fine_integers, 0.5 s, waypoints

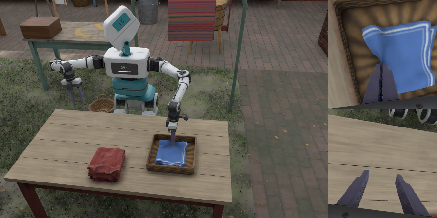R 403 -286 972, 10 15 -98, 0 99 15, 60. L 612 422 843, 17 0 -99, 99 1 17, 3. Base. Camera 1912 596 2106, -79 -14 -60, -15 99 -3
40298,-28564,97221,43,30333,2255,5989,61210,42156,84286,21255,21380,1839,289,0,0,0

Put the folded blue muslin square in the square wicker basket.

40297,-28554,97226,42,30332,2253,5989,59904,42158,82357,21453,21552,1473,0,9,0,0
